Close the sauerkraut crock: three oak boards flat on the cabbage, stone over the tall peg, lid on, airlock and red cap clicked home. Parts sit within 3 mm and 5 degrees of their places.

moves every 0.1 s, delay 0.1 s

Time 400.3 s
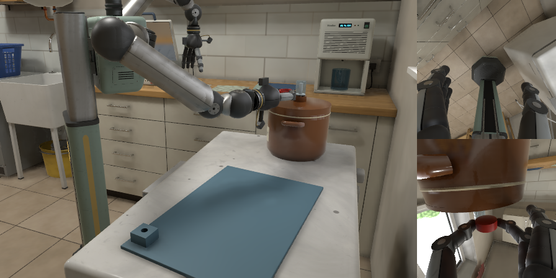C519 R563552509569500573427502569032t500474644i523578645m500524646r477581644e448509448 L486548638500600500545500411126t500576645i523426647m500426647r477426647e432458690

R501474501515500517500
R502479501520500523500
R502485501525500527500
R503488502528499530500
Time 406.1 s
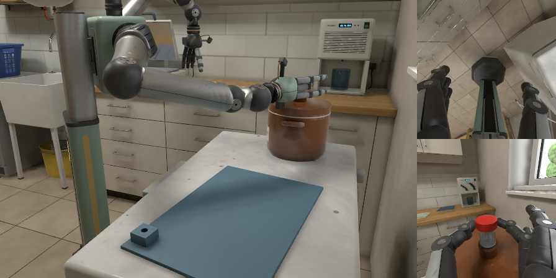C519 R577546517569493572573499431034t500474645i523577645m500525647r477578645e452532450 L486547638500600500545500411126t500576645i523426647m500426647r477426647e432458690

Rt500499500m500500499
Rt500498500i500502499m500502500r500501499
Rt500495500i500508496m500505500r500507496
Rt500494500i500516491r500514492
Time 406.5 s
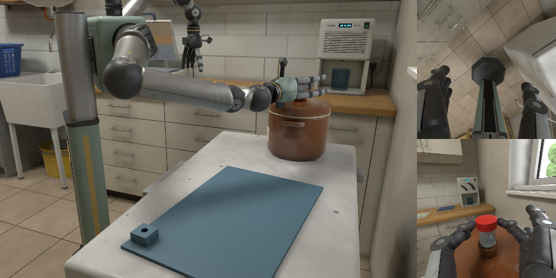C519 R577546517569493572573499431037t500472645i523577645m500527646r477579645e452532450 L486547638500600500545500411126t500576645i523426647m500426647r477426647e432458690

Rt500497500i500515491m500503500r500517490
Ri500512492r500515490
Ri500509494r500510492
Rr500506495
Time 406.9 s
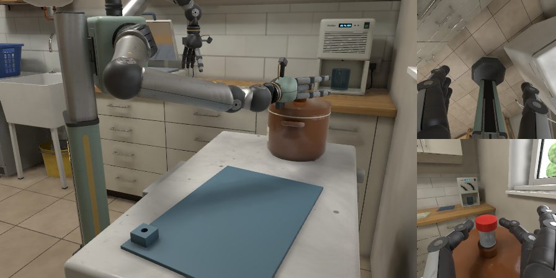C519 R577546517569493572573499431046t500467645i523593636m500531647r477596635e452532450 L486547638500600500545500411126t500576645i523426647m500426647r477426647e432458690

R499497501i500505496
R499495500499500501500i500504497r500502498
R498492500495500504500
R498488500491500508500
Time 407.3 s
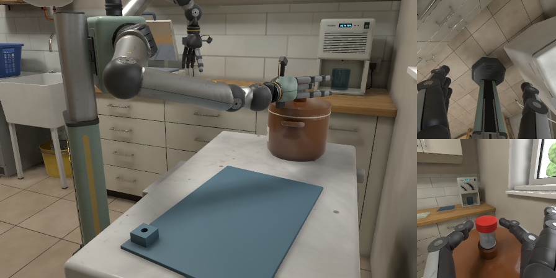C519 R577545517569493573573499431046t500467645i523599632m500531647r477602630e452532450 L486547638500600500545500411126t500576645i523426647m500426647r477426647e432458690

R498486501488500512500r500501499
R498486501487500514500
R498490500487500513500
R499493501489500511500
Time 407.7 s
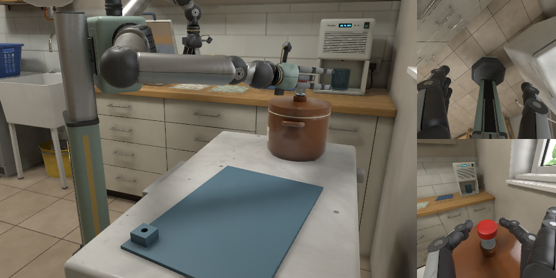C519 R577541516568513572573499431046t500467645i523602629m500531647r477602629e451524449 L486547638500600500545500411126t500576645i523426647m500426647r477426647e432458690

R499496501493500507500
hold
hold
hold
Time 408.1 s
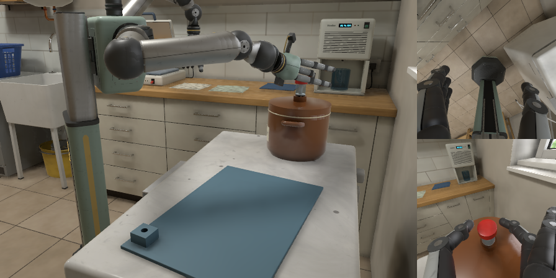C519 R577539516565531569573500431046t500467645i523602629m500531647r477602629e454520449 L486548639500600500545500411126t500576645i523426647m500426647r477426647e432458690

R499498501t500503500m500497500
R499497501t500504500m500495500
R499496501t500504500
Rt500504500m500495500
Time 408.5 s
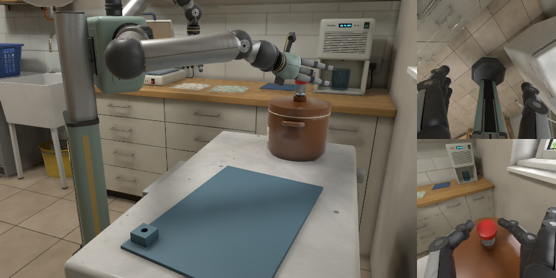C519 R577539517565531569573500431041t500470645i523602629m500528646r477602629e454520449 L486547638500600500545500411126t500576645i523426647m500426647r477426647e432458690

Rt500504500m500495500
Rt500504500m500495500
Rt500504500m500495500
Rt500504500m500495500
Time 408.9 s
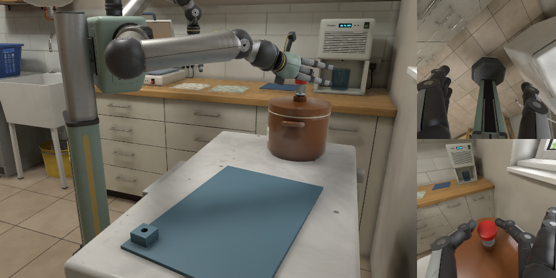C519 R577538517565531569573500431031t500474645i523602629m500522646r477602629e454520449 L486547638500600500545500411126t500576645i523426647m500426647r477426647e432458690

Rt500504500m500495500
Rt500504500m500495500
Rt500504500m500495500
Rt500504500m500495500
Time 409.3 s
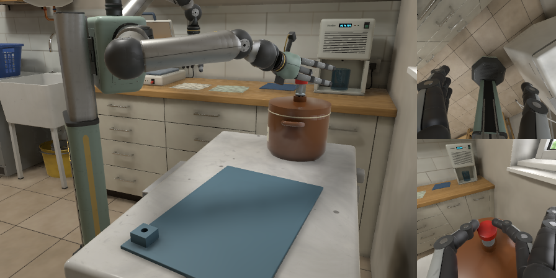C519 R577538517565531569573500431021t500478645i523602629m500517646r477602629e454520449 L486547638500600500545500411126t500576645i523426647m500426647r477426647e432458690

R498500500t500504500m500495500
R498501500t500504500m500495500
R498503501t500504500
R499504501t500504500
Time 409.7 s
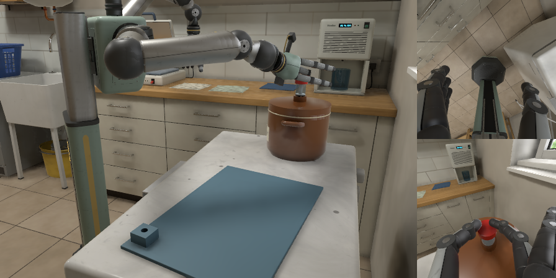C519 R577539516565531569573500431012t500482645i523602629m500511647r477602629e454520449 L486547638500600500545500411126t500576645i523426647m500426647r477426647e432458690

R499504500t500504500
R499504500t500504500
R499506500t500502499m500495498
R499508500t500511496i500498502m500483492r500496504
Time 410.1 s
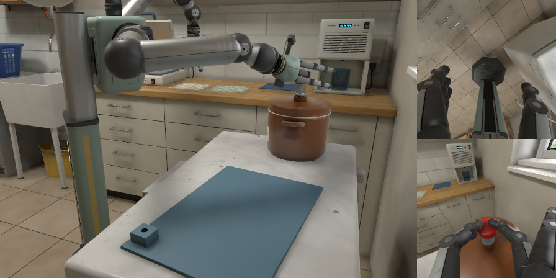C519 R577540517565530569573500431008t500485645i523602629m500510647r477602629e454520449 L486547639500600500545500411126t500576645i523426647m500426647r477426647e432458690

R499511500t500518492i500495505m500472485r500494505
R499513499t500519491i500492506m500474485r500494505
R500513497t500516493i500493506m500484491r500494505
R500515497t500513494i500494505m500489494r500494505
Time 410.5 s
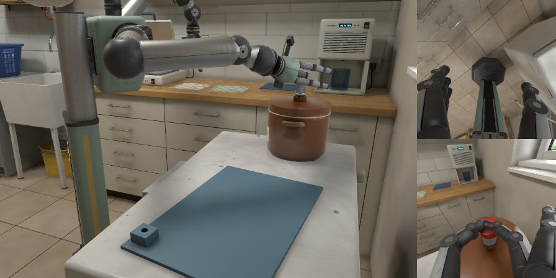C519 R577541517565529570573500432000t500487644i523596635m500499642r477597634e454520449 L486547639500600499545499411126t500576645i523426647m500426647r477426647e432458690

R500518497t500511496i500493505m500491496r500493505
R500520497t500509496m500493497r500493505
R500523497498501503500t500508497i500496502m500495498
R501525497t500507497r500496503
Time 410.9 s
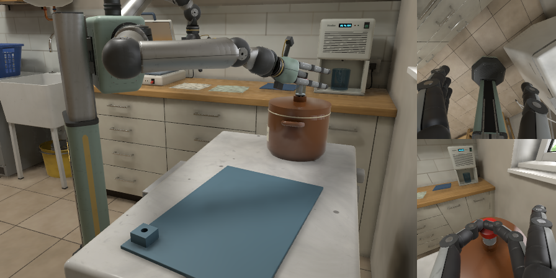C519 R577541517566528570573499432000t500487644i523588641m500500642r477590639e454520449 L485547639500600499545499411126t500576645i523426647m500426647r477426647e433458690

R501527497m500496499
R502501499500500501500t500506498r500499500
Rr500501499
hold
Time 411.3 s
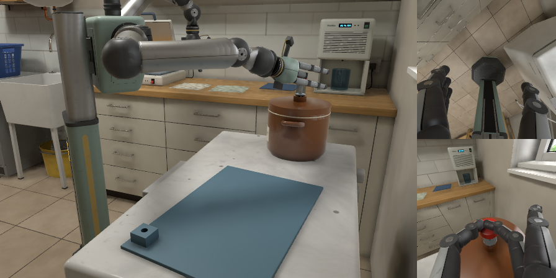C519 R577541517566527570573500432000t500487644i523584643m500501643r477586642e454520449 L486548639500600500545499411126t500576645i523426647m500426647r477426647e433458690

R499503499t500507497m500497498
Rt500508497i500505497m500497498
hold
R499502499t500497501i500520485m500513504r500520485
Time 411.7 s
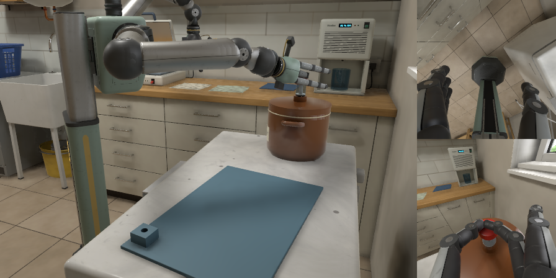C519 R577541517566527570573500432000t500487644i523585643m500501643r477584643e454520449 L486547639500600500545500411126t500576645i523426647m500426647r477426647e432458690

R499500499t500493501i500516487m500516504
R499498498t500488501m500518503 L499500500
R498497497497501502500t500483500i500506494m500516501r500507494
R497497498496501503500t500480500i500502498m500514500
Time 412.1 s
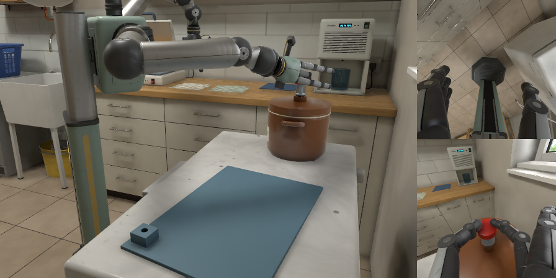C519 R577541516566528570573500431018t500481645i523598633m500516646r477601630e454520449 L486548638500600500545500411126t500576645i523426647m500426647r477426647e432458690

Rt500479499m500513500
Rt500491500
Rt500499500i500505495
Rt500504500
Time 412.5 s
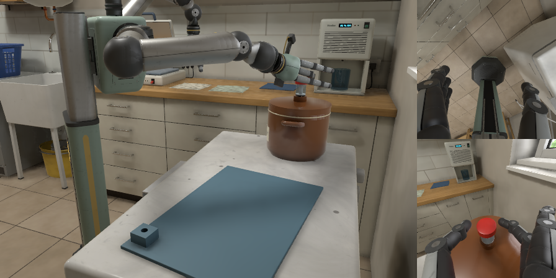C519 R577540516566532568572499431050t500463645i523597634m500530646r477603629e454519449 L486547639500600500545500411126t500576645i523426647m500426647r477426647e432458690

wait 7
R499498501
hold
R499499501
R499499501
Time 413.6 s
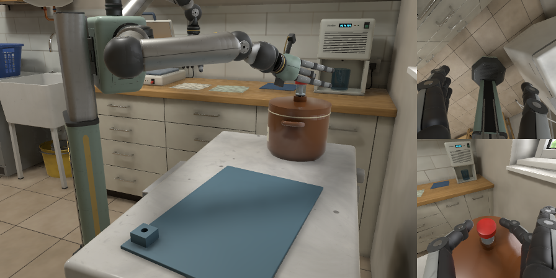C519 R577540516566532568572499431047t500466645i523598633m500531646r477603629e454519449 L486547638500600500545500411126t500576645i523426647m500426647r477426647e432458690

hold
R499500501
R499504501
R498509501
R498508501
R499505501
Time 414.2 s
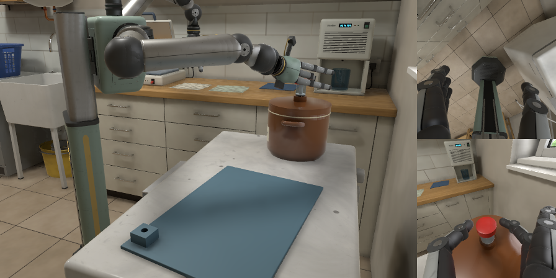C519 R577542516566532568572499431047t500466645i523598633m500531646r477603629e454519449 L486548638500600500545500411126t500576645i523426647m500426647r477426647e432458690

hold
hold
R498499500
hold
hold
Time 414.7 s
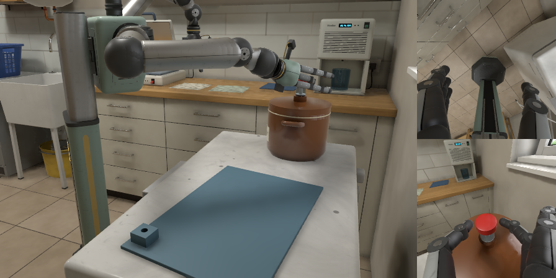C519 R577544516566532568572499431047t500466645i523598633m500531646r477603629e454519449 L486548638500600500545500411126t500576645i523426647m500426647r477426647e432458690

hold
Rt500503500m500497500
Rt500507500m500493500
Rt500510500m500490500
Rt500501500m500498500
Rt500506498i500503497m500490497r500498501
Rt500512496i500501500m500481493r500495504
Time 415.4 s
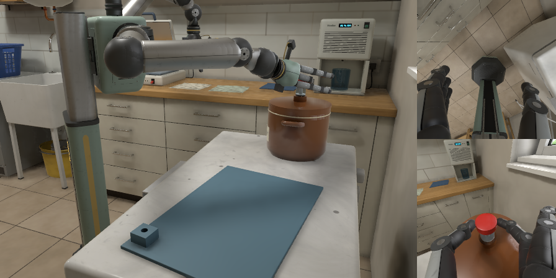C519 R577544516566532568572499431036t500472645i523598633m500526647r477603629e454519449 L486548638500600500545500411126t500576645i523426647m500426647r477426647e432458690

Rt500517494i500497502m500475490r500494505
Rt500516495i500495504m500476491r500494505
Rt500517495i500494505r500494505
Ri500493505r500494505
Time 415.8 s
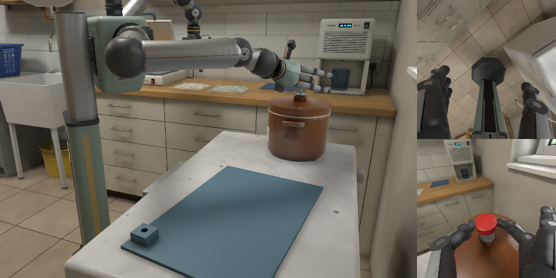C519 R578544517566532568572499431033t500473644i523595635m500524646r477597634e454519449 L486548638500600500545500411126t500576645i523426647m500426647r477426647e432458690

Ri500495503m500476491r500493505
Ri500497502r500493504
Ri500496502r500496502
Ri500495503r500496502
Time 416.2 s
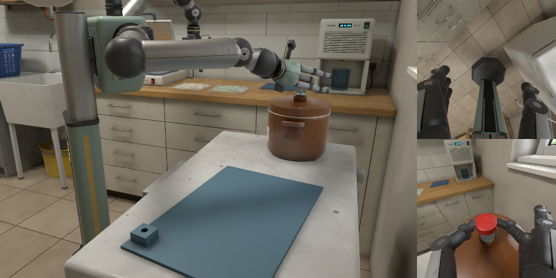C519 R577544517566532568572499431033t500473644i523589640m500524646r477588640e454519449 L486548638500600500545500411126t500576645i523426647m500426647r477426647e432458690

Ri500496502r500494503
R498498500i500496502r500493504
hold
Ri500497501r500495502
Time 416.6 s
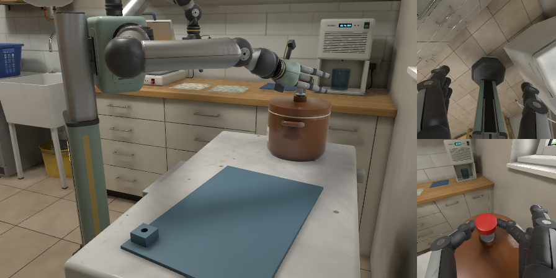C519 R577544517566532568572499431033t500473644i523583643m500524646r477582643e454519449 L486548638500600500545500411126t500576645i523426647m500426647r477426647e432458690

hold
Ri500497501
Ri500497501
R498497500
R498496500
hold
R498496501
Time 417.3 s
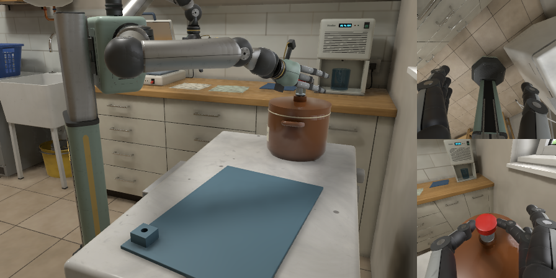C519 R577544517566532568572499431033t500473644i523578645m500524646r477578645e454519449 L486548638500600500545500411126t500576645i523426647m500426647r477426647e432458690

hold
hold
hold
R498498501t500511497m500484495
R498499500t500502499m500496499
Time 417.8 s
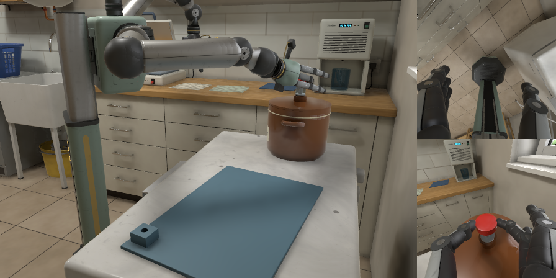C519 R577544517566532568572499431033t500473644i523578645m500524646r477578645e454519449 L486548638500600500545500411126t500576645i523426647m500426647r477426647e432458690

Rt500499500m500501500
R497498499
R493494495t500499500
R487490489m500501500
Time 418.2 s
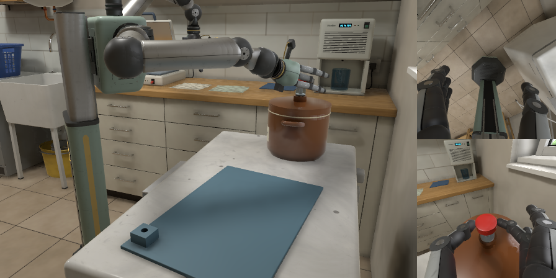C519 R577544516566532568572499431037t500472644i523578645m500526646r477578645e454519449 L486548638500600500545500411126t500576645i523426647m500426647r477426647e432458690

R479484481t500496500m500503500
R472479473t500492500i500510495m500508500r500510495
R465477467t500489500i500514492m500511500r500517491
R463477465t500487501i500514492m500513501r500516490
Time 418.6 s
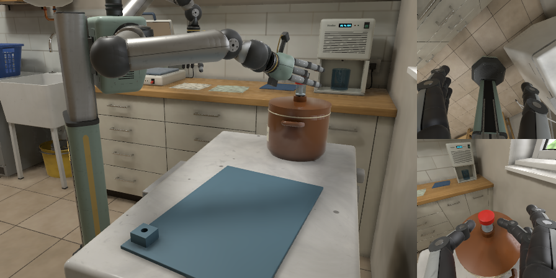C519 R571539510566532568572499431039t500470644i523578645m500527646r477578645e444519448 L486548638500600500545500411126t500576645i523426647m500426647r477426647e432458690

R466479467t500487501i500513491m500513501r500513491
R471483472t500487500i500510493m500513500r500509493
R478487479t500487500i500508494m500513500r500508494
R484490485t500487500i500506496m500513500
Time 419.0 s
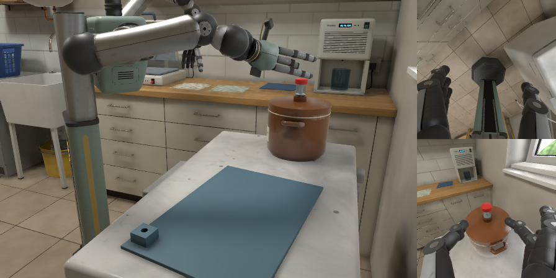C519 R555529494566532568572499431070t500455645i523596634m500543647r477598633e429517449 L486547638500600500545500411126t500576645i523426647m500426647r477426647e432458690

R491494493t500487500i500504497m500512500r500502498
Rt500486500m500512500
Rt500490500
Rt500494500r500502498
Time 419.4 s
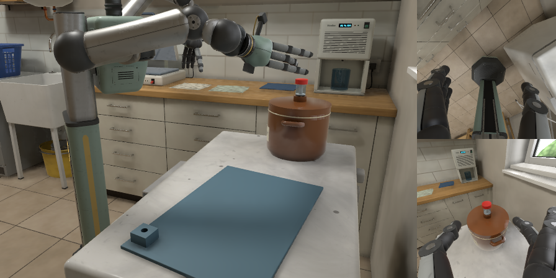C519 R551526489566532568572499431100t500441645i523603629m500558647r477601631e425516450 L486548638500600500545500411126t500576645i523426647m500426647r477426647e432458690

Rr500503497
hold
hold
hold
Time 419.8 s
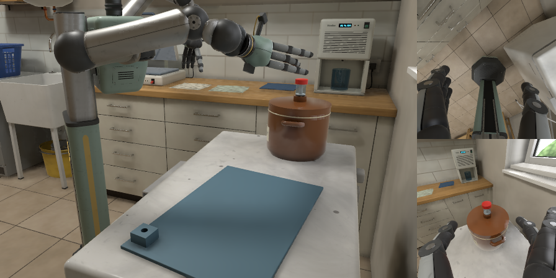C519 R551526490566532568572499431110t500436645i523603629m500563647r477600631e426516450 L486548638500600500545500411126t500576645i523426647m500426647r477426647e432458690

hold
hold
hold
hold
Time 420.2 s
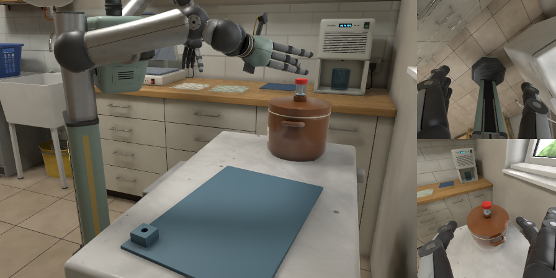C519 R551526490566532568572499431110t500435645i523603629m500563647r477600631e426516450 L486548638500600500545500411126t500576645i523426647m500426647r477426647e432458690

hold
hold
hold
hold
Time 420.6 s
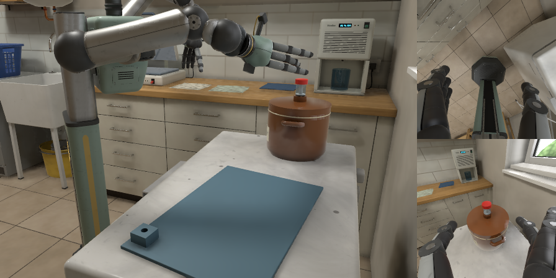C519 R551526490566532568572499431110t500435645i523603629m500563647r477600631e426516450 L486548638500600500545500411126t500576645i523426647m500426647r477426647e432458690

done
